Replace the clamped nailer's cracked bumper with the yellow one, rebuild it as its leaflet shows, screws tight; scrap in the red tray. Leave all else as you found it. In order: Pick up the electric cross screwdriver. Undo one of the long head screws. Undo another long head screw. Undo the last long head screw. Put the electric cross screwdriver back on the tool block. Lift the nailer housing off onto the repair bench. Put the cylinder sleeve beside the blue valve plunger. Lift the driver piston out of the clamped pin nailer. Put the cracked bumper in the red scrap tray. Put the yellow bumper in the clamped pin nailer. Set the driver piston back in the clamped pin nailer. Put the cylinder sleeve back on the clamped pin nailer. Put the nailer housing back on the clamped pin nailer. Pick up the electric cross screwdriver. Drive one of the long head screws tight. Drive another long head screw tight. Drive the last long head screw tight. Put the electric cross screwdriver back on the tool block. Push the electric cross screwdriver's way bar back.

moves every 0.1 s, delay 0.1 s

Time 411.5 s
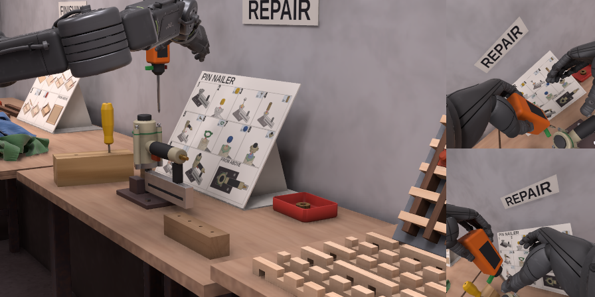C511 R477523634452547574584500554072t513497605i517581606m504581605r489582602l477582589e451515519 L466514652500600501416501446035t511487604i520439606m503439605r489438602l476445592e379472676

R493503507
R488509514
R481516525e507489515
R475521533e510487522
R473523536500501500500e510481526
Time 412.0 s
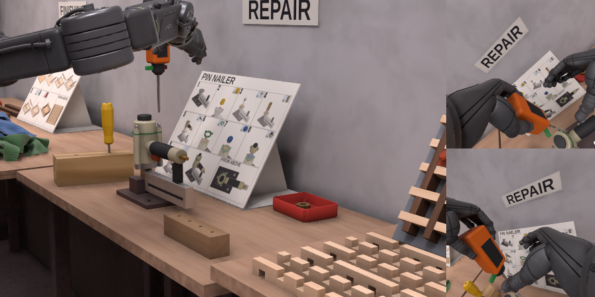C511 R475525637452547574584500554072t513497605i517581606m504581605r489582602l477582589e452514521 L466514652500600501416501446035t511487604i520439606m503439605r489438602l476445592e379472676

R474522535e511485528
R479517528e509487525
R484512520e507492520 Lt505454479r501506499
R491507513e505497513
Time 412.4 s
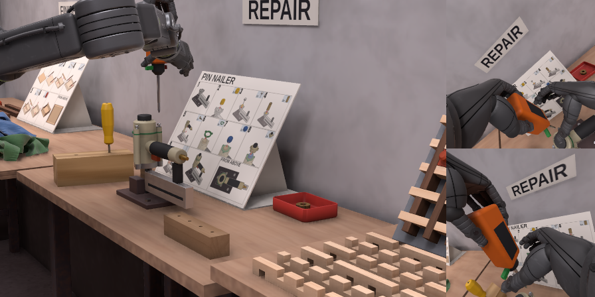C511 R467533649453547574584500554072t513497605i517581606m504581605r489582602l477582589e456509530 L466514652500600501416501446035t511487604i520439606m503439605r489438602l476445592e379471676

R497503508e503498509
R504500507e503498510
R509499508e503496510
R511499509e503495511
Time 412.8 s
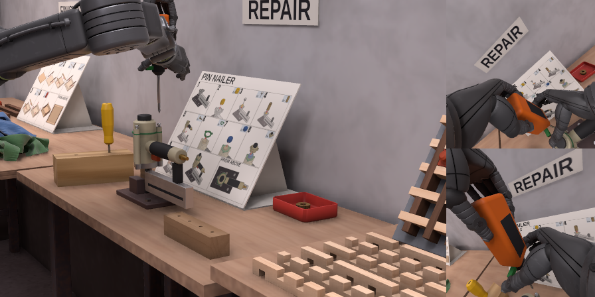C511 R466535652453547574584500554072t513497605i517581606m504581605r489582602l477582589e457508533 L466514652500600501416501446035t512487604i520439606m503439605r489438602l476445592e379472676

R511499509501500499500t500501500e503497511
R508499506
Rt500504501 Lt506454479i497525491m501518493
Rt500506501
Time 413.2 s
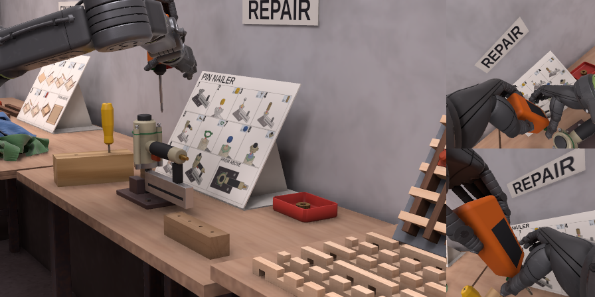C511 R470535655453547575584500554076t512493604i517581606m504581605r489582602l477582589e458507536 L466514652501600501416501445035t512487604i520439606m503439605r490438602l476445592e379472676

R498498499t500508501 L497499499500500501500
R496495491t501509501
R496491481t501508501 L497499500500501501500
R501484468 L497500499499506501500
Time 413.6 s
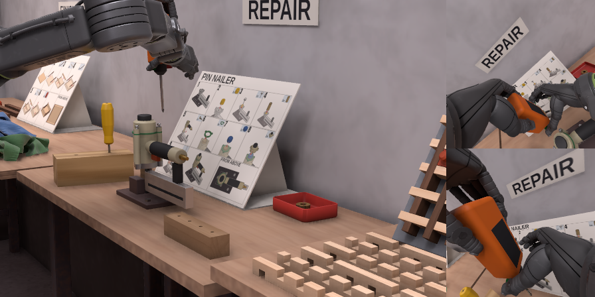C511 R471534654453547575584499554073t512496604i517581606m504581605r489582602l477582589e458507536 L466514652501600501416502445035t515486605i517438606m503439605r489440602l476445592e379472676

R507481458 L497502499499512501500
R511489453t500499500 L498503499499518500500t501454479i500526491
R512503452t500496500 L498504499499522500500
R510522454 L498504499500523500500e497508520
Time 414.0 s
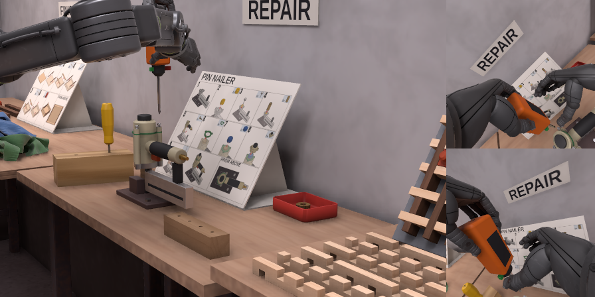C511 R472530643453547575585499553067t513501605i517581606m504581605r489582602l477582589e454512525 L466515651500600501411500454035t515487605i516438606m503439605r489440602l476445592e378473679

R508537455 L497504499500522500500
R505547457499499500500 L497503499500518500500
R504550458 L497502499499514500500
R504548462
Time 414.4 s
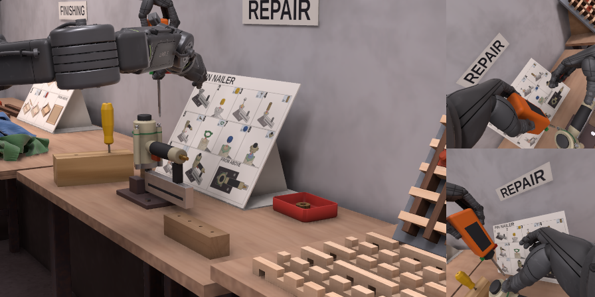C511 R476539628453547575585499553071t513497605i517581606m504581605r489582602l477582589e447521513 L466517651500600501403500477035t514487605i516438605m503439605r489440602l476445592e377475685

R503543466
R502537471500499500500 Lt501454479
R502530476
R501522483
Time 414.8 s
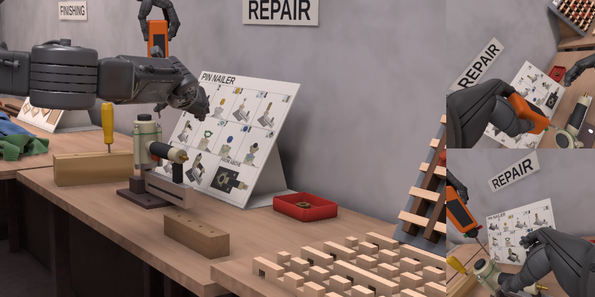C511 R477554616452547575584500554071t513497605i517581606m504581605r489582602l477582589e441528506 L466518651500600500401500484035t514487605i516438605m503439605r489440602l476445592e377477687

R500515488
R499508493
R499504497
R499501499 Lt501454479
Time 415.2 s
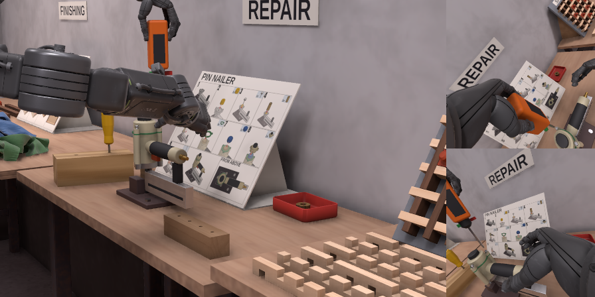C511 R478560611452546574584499554071t513497605i517581606m504581605r489582602l477582589e439529504 L466518651500600500401500484035t513487604i516438605m503439605r489439602l476445592e377477687

hold
hold
hold
hold
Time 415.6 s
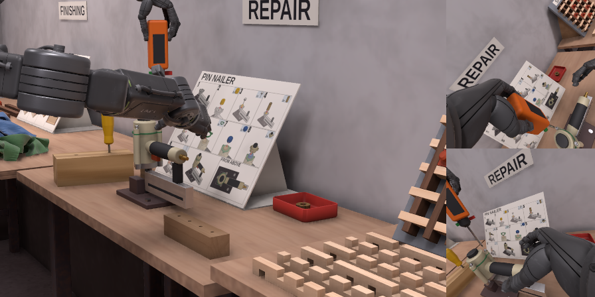C511 R478561611452547574584500554071t513497605i517581606m504581605r489582602l477582589e439529504 L466518651500600500401500484035t511486604i516438605m503439605r489438602l476445592e377477687

hold
L498500500
L498503499
L498507499
L498510499
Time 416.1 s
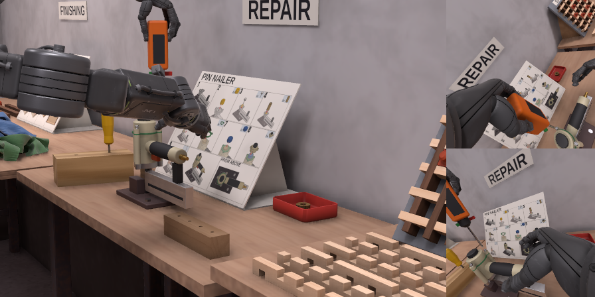C511 R478561611452547574584500554071t513497605i517581606m504581605r489582602l477582589e439529504 L466518651500600500401500484035t511486604i516438605m503439605r489438602l476445592e377477687

L498511500
L497510500
L497508500500501500500
L498509500
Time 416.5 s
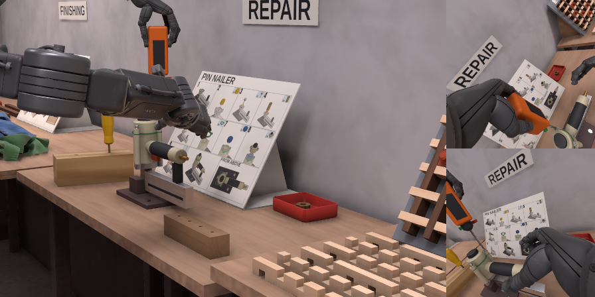C511 R478561611452547574584500554071t513497605i517581606m504581605r489582602l477582589e439529504 L466521650500600500401500484035t511486604i516438605m503439605r489438602l476445592e378477688

L499508501
L500507501
L500506501
hold
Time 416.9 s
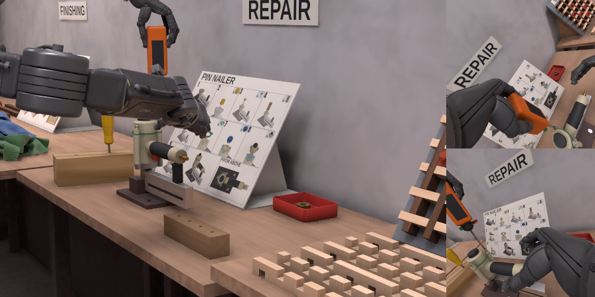C511 R477561611452547574584499554071t513497605i517581606m504581605r489582602l477582589e439529504 L465521650501600500401501485035t511487604i516439605m503439605r489438602l476445592e378478688

hold
hold
hold
hold
